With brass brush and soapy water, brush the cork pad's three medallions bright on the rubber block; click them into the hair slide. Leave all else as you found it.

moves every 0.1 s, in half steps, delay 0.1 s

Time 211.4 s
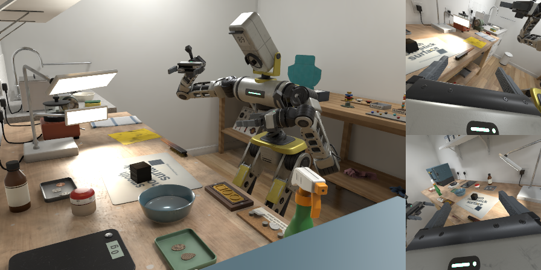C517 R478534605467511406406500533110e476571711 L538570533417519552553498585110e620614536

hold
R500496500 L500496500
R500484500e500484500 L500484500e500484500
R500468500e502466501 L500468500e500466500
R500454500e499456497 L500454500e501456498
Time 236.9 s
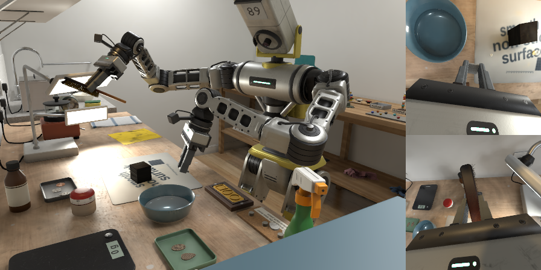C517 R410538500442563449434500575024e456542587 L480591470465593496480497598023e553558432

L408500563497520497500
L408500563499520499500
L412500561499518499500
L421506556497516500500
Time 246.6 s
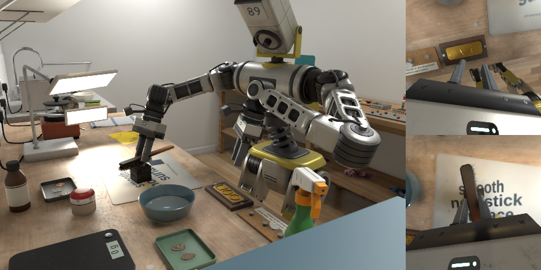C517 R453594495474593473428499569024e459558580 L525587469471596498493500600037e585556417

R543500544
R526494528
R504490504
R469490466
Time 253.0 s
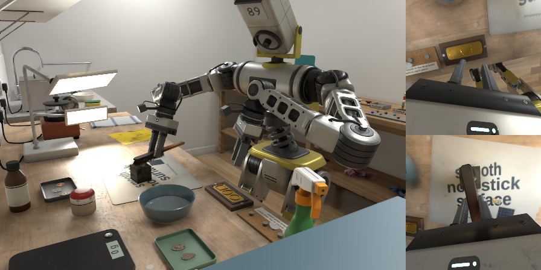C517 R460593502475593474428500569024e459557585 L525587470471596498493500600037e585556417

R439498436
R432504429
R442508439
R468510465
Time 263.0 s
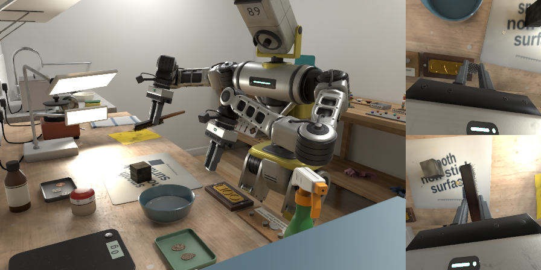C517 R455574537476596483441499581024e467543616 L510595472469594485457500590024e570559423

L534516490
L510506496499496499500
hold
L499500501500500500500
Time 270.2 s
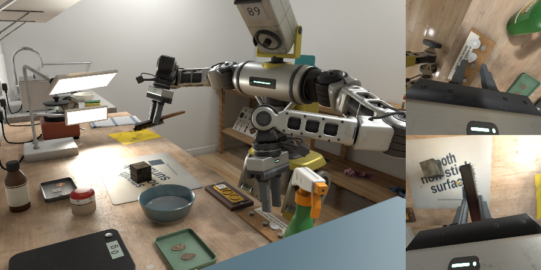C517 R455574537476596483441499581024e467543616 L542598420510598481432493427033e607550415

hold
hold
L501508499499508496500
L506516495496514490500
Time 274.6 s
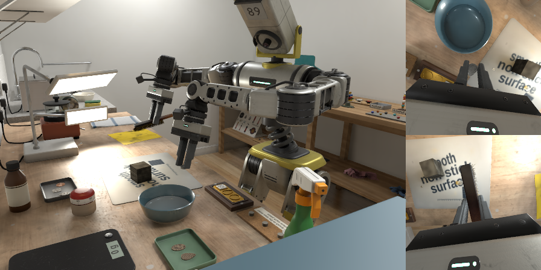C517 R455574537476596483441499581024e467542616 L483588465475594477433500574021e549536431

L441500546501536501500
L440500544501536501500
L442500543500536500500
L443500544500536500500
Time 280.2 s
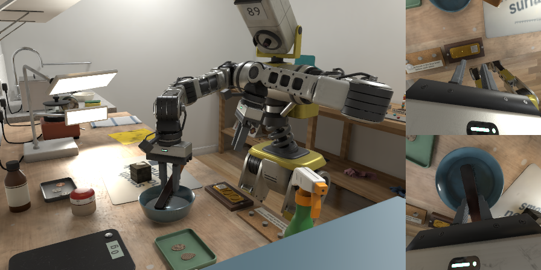C517 R479593445500600500407500536024e484540516 L525576470471596498493500600034e585531414

R483436529494506503500
R468452557491512505500
R456474576490514507500
R452490584488516508500e426524597
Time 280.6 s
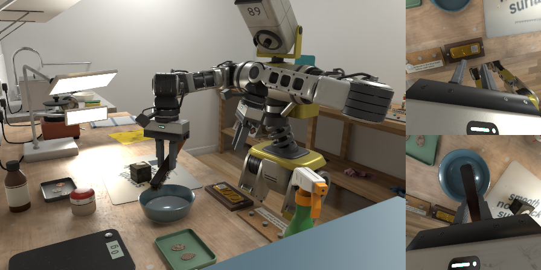C517 R474581453497600496409499541024e471538529 L525576470471596498493500600034e585531414

R449504587487516507500e435528606
R448510588487516507500
R448510588488516508500
R449510587488516508500
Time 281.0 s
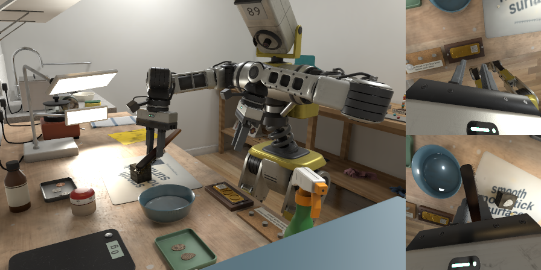C517 R463581472490599486414498552024e459543552 L525576470471596498493500600034e585531414

R449510587488516508500
R449510587488516508500
R449510587488516508500
R451512583488516508500
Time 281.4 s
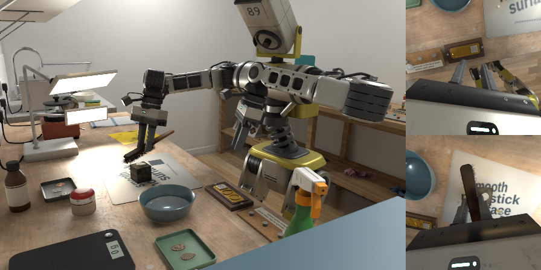C517 R452583491481596479421498562024e455546575 L525576470471596498493500600034e585531414

R457518572490512507500
R468522557493510504500
R482516530
hold
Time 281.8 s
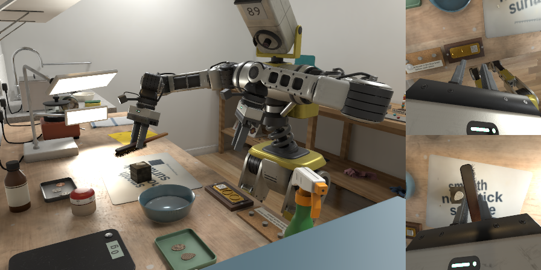C517 R444587505475593474427500569024e457547591 L525576470471596498493500600034e585531414

hold
hold
R504504463499500501500
R510508428
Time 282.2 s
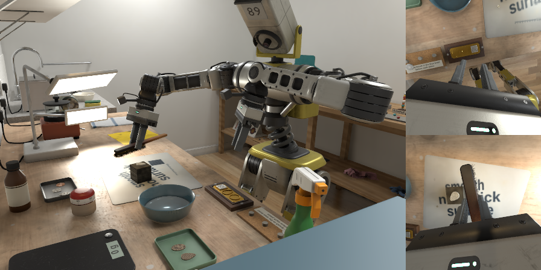C517 R444588504475593474428500569024e457548588 L525576470471596498493500600034e585531414

R512512416
R508516425
R505524455
R502530485
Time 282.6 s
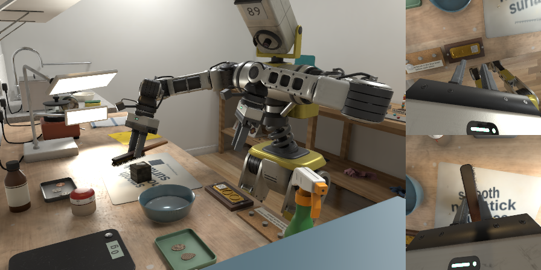C517 R446591488475593474427500569024e456550573 L525576470471596498493500600034e585531414

R500524500
R500512503
hold
hold
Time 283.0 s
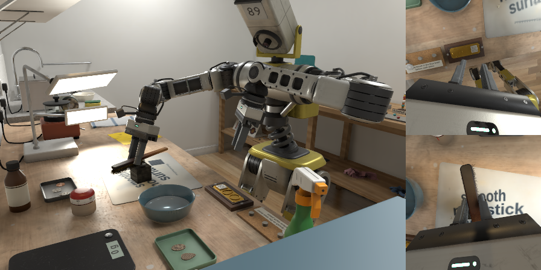C517 R446594487475593473427500569024e457552573 L525576470471596498493500600034e585531414

R519502521
R538500541
R546498550
R546500550
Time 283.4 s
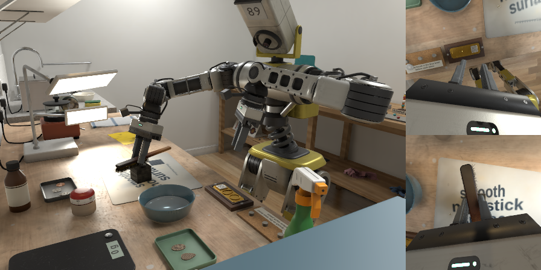C517 R451594492474593473427500569024e457552579 L525576470471596498493500600034e585531414

R545500549
R542498546
R527492529
R504488504
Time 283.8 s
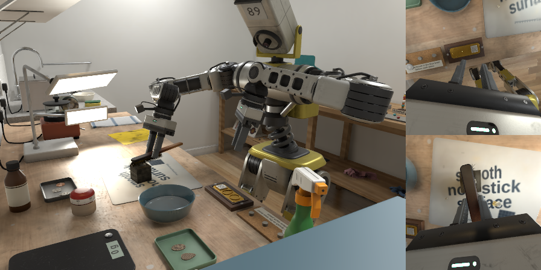C517 R460593502474593473427500569024e457552586 L525576470471596498493500600034e585531414

R469490466
R441498435e493490444
R431504428e496496439
R440508438e500502446
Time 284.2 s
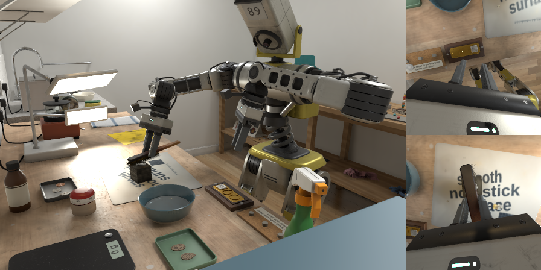C517 R452592493475593474427500569024e456550577 L525576470471596498493500600034e585531414

R466512466e501506472
R492510491e500502494
R518506519
R536502540
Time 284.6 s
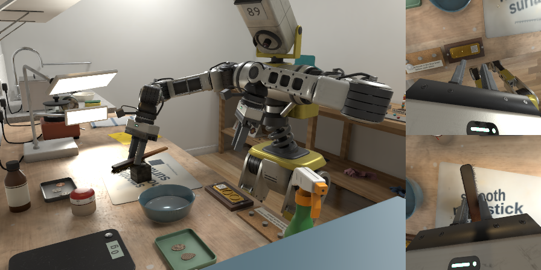C517 R447594488475593474427500569024e456551575 L525576470471596498493500600034e585531414

R545500549
R546500547
R546500547
R543498544
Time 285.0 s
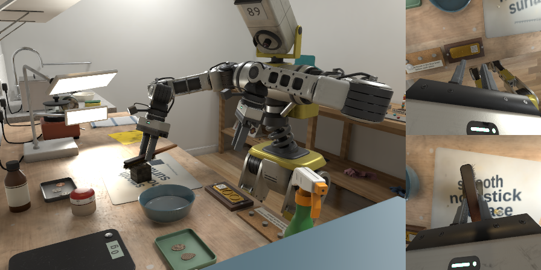C517 R456594497474593473427500569024e457551584 L525576470471596498493500600034e585531414

R526492528
R503488503
R468490465
R439498436
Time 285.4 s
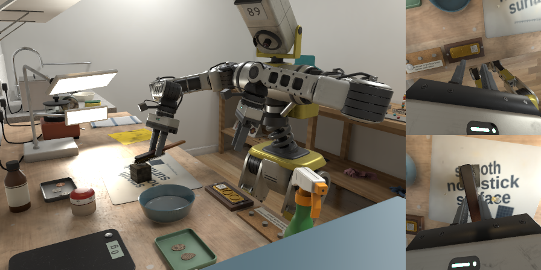C517 R459592501475593474427500569024e457551584 L525576470471596498493500600034e585531414

R432504429
R442508437
R466510463
R490510493
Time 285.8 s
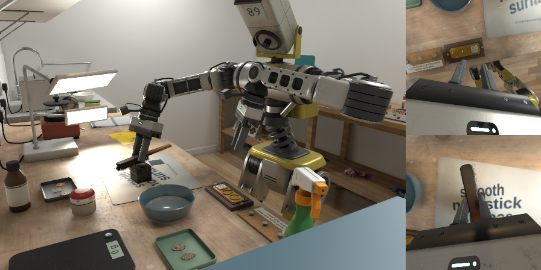C517 R447593487475593474427500569024e457551573 L525576470471596498493500600034e585531414

R516506521
R535500538
R545500546
R546500547
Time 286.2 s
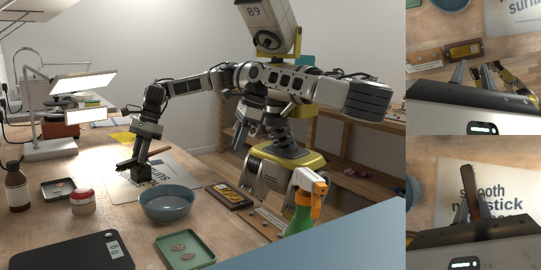C517 R451594492474593473427500569024e457552579 L525576470471596498493500600034e585531414

R546500547
R541498544e503494533
R524492527e501490518
R503488503e497488500
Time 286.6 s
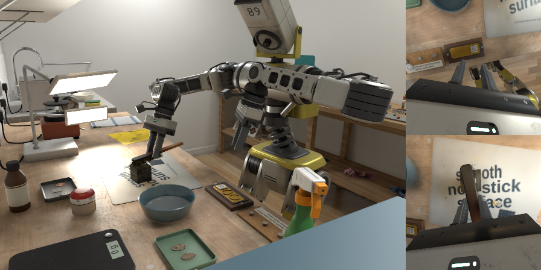C517 R460593502474593473427500569024e457551586 L525576470471596498493500600034e585531414

R469492466
R441498435
R431504428
R440508438
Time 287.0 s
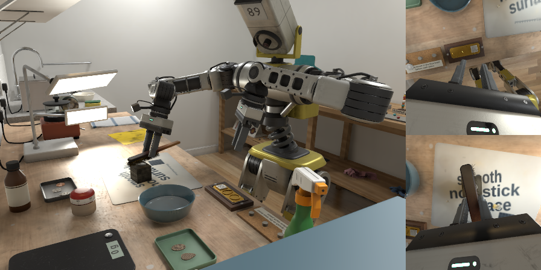C517 R452592493475593474427500569024e456551577 L525576470471596498493500600034e585531414

R465510464
R489510488
R500508500
hold
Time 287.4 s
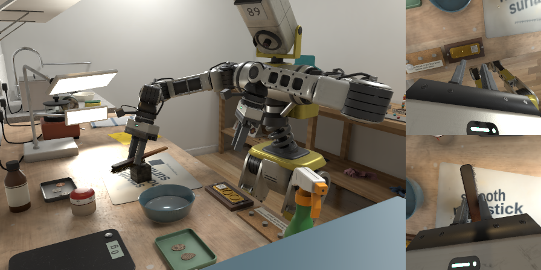C517 R446594487475593474427500569024e456551573 L525576470471596498493500600034e585531414

hold
R519502521
R536500540
R545498549
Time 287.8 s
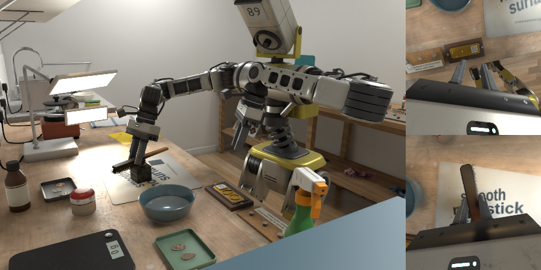C517 R449594490474593473427500569024e457551577 L525576469471596498493500600034e585531414

R546498547
R546500547
R541498544
R526492528
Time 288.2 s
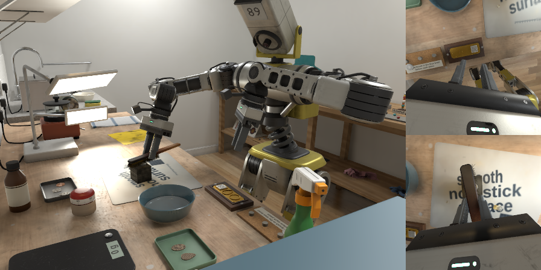C517 R458594500474593473427500569024e457552586 L525576470471596498493500600034e585531414

R504488504
R469490466
R439498434
R431504428
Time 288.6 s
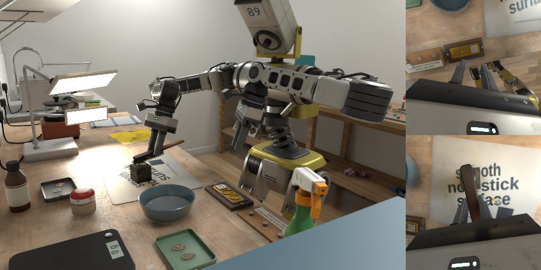C517 R456592498475593474427500569024e457551580 L525576470471596498493500600034e585531414

R440508438
R465510464
R492510491
R518506519
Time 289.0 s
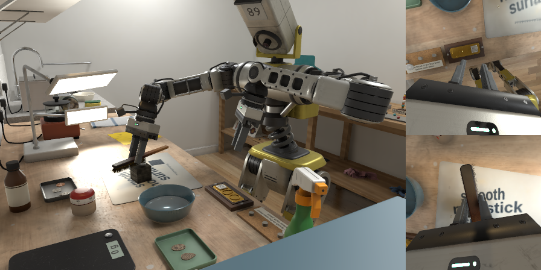C517 R446594487475593474427500569024e457552573 L525576469471596498493500600034e585531414

R535500538
R545500546e500494541
R546500547
R545500546
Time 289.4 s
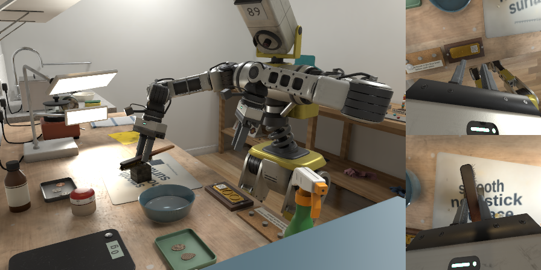C517 R454594495474593473427500569024e457551582 L525576470471596498493500600034e585531414

R541498544
R526492528
R504488504
R468490465
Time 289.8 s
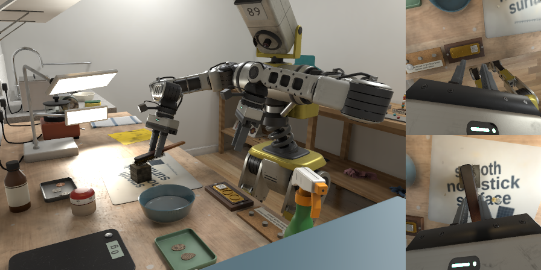C517 R461593502475593474427500569024e457551586 L525576470471596498493500600034e585531414

R438498435
R431504428
R442508437
R466510463
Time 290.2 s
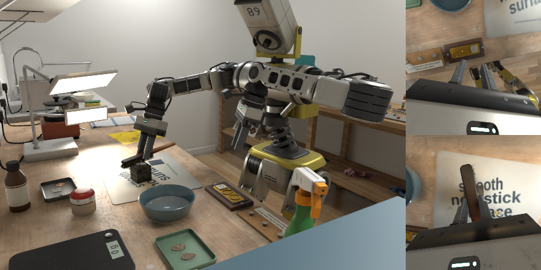C517 R449593490475593474427500569024e456551574 L525576469471596498493500600034e585531414

R492512491
R516506521
R536500540
R543500547
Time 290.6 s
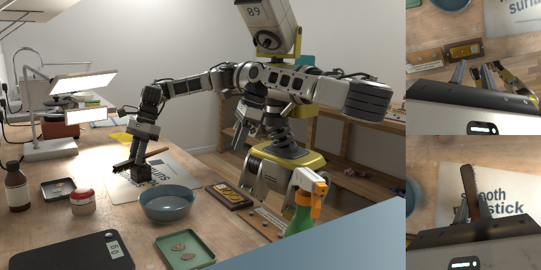C517 R449594490474593473427500569024e457552577 L525576470471596498493500600034e585531414

R543500547
R545500546
R543498544
R526492528
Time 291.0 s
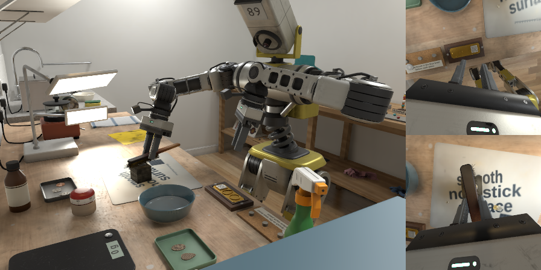C517 R458594500474593473427500569024e457552585 L525576470471596498493500600034e585531414

R504488504
R468490465e494488470
R439498434
R431504428
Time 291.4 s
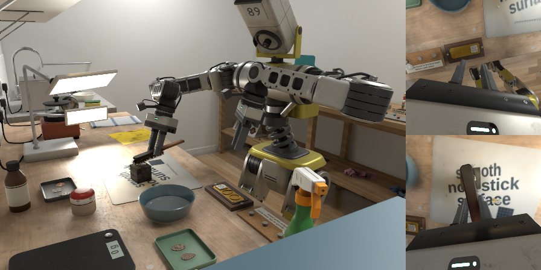C517 R456592497475593474427500569024e456550580 L525576470471596498493500600034e585531414

R442510439
R465510464
R488510487
R499508499
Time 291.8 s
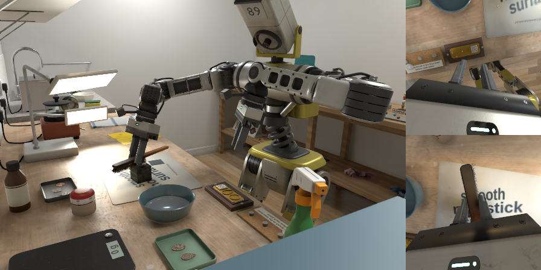C517 R446594487475593474427500569024e457551573 L525576470471596498493500600034e585531414

hold
hold
hold
hold
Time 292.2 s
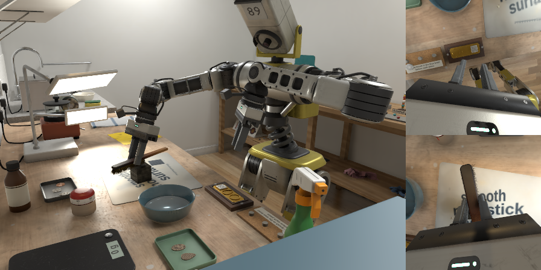C517 R446594487475593474427500569024e457551573 L525576470471596498493500600034e585531414

R519500521
R538500541
R546500550
R545500549
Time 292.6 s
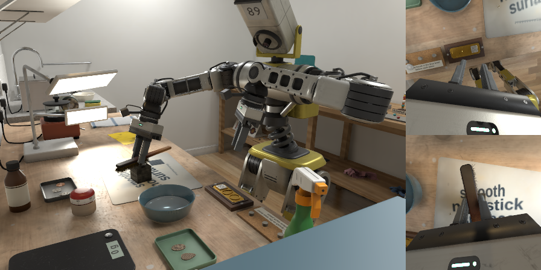C517 R451594492474593473427500569024e457552579 L525576470471596498493500600034e585531414

R545500546
R543498544
R527492529
R504488504
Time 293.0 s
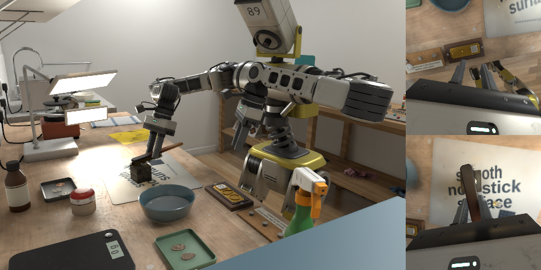C517 R460593502474593473427500569024e457552586 L525576470471596498493500600034e585531414

R468490465
R441498435
R431504428
R440508438
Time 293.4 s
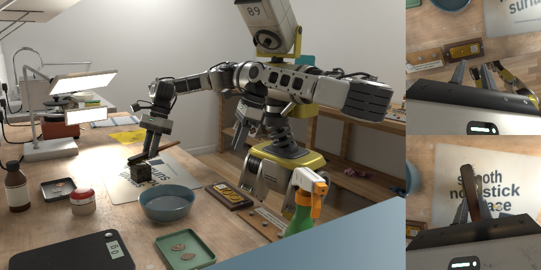C517 R452592493475593474427500569024e457551577 L525576470471596498493500600034e585531414

R465512464
R492512491
R518506519
R536500540e499494534
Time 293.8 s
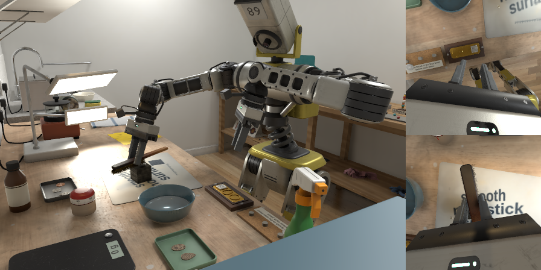C517 R447594487475593473427500569024e457552574 L525576470471596498493500600034e585531414

R545500549
R545500549
R546500547
R542498543
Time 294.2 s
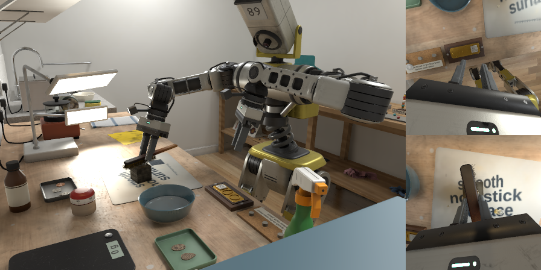C517 R456594497474593473427500569024e457551584 L525576470471596498493500600034e585531414

R526492528
R504488504
R469490466
R439498434
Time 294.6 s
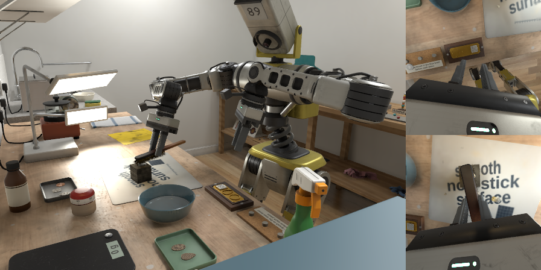C517 R460592501475593474427500569024e457551584 L525576470471596498493500600034e585531414

R431504428
R440508438
R465510464
R492510491
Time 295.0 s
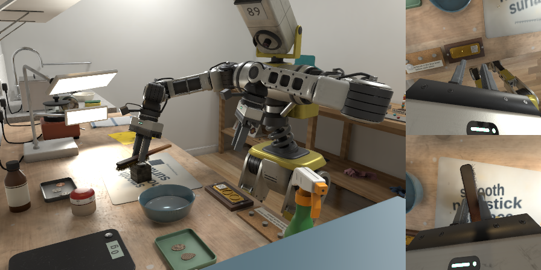C517 R447593488475593474427500569024e457551573 L525576470471596498493500600034e585531414

R518506519
R535502538
R543500547
R545500549
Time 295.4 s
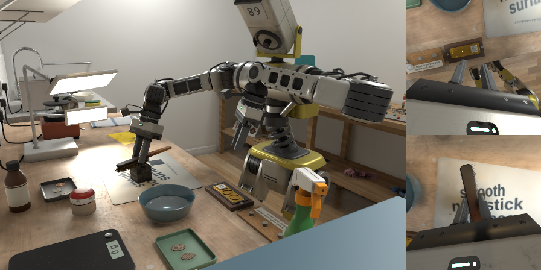C517 R451594492474593473427500569024e457552579 L525576470471596498493500600034e585531414

R545500546
R542498543e501490534
R524488529e499484523
R501478518e499486514
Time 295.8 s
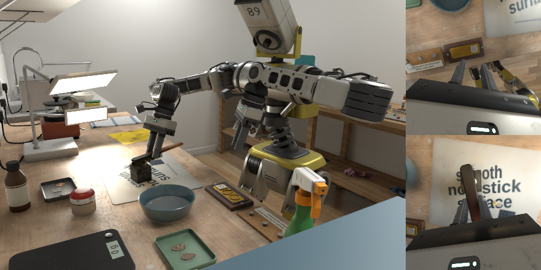C517 R460593502474593473427500569024e457551586 L525576470471596498493500600034e585531414

R466472531
R442474553
R457484542
R484494515
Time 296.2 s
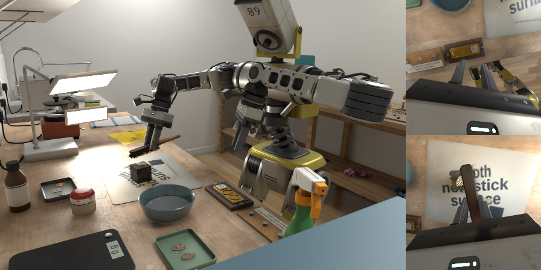C517 R452588510475593474428500569024e459547596 L525576470471596498493500600034e585531414

hold
hold
R504482534503506497500 L474502507500502500500
R508464568504514496500 L447506516500504500500
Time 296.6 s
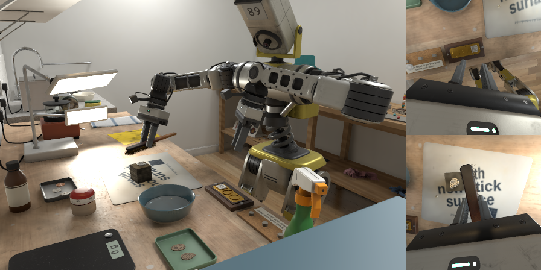C517 R452587511475593474428500569024e459546598 L524576470471596498493500600034e583531415

R509456584504516496500 L425512525500506500500
R511460583506516495500 L414514530500506503500
R511460583505516493500 L408514530500506503500
R511462577503516494500 L408514530500506503500
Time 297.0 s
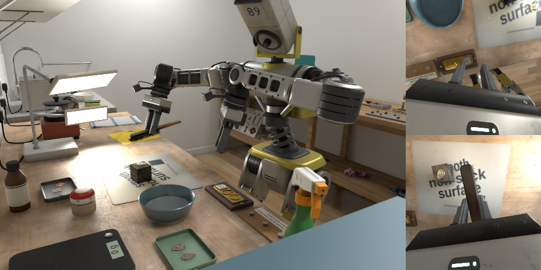C517 R454578529475595480436500577024e464540612 L508578475470595499497500600034e566533420

R506476548503510497500 L408514530500506503500e432504535
L408514530500506503500e433500542
R500502500e500500503 L407514528501506504500
L405514530501506504500
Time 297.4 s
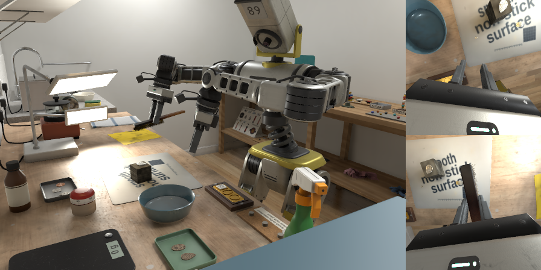C517 R455575537476596483441499581024e467539617 L488582482469595501502500600034e552534429

L405512530500506503500
L408514530500506503500
L408514530500506503500
L410514529500506503500
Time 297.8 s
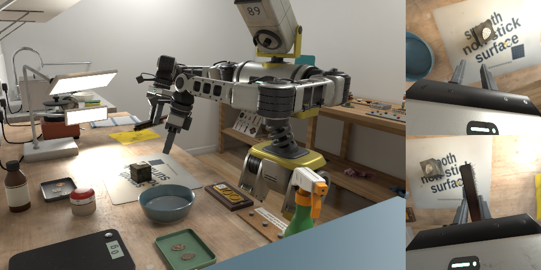C517 R455574537476596483441499581024e467538617 L468584488468595502506500600034e539535442

L421510526501506504500
L437508520501506504500
L464504511
L487502504
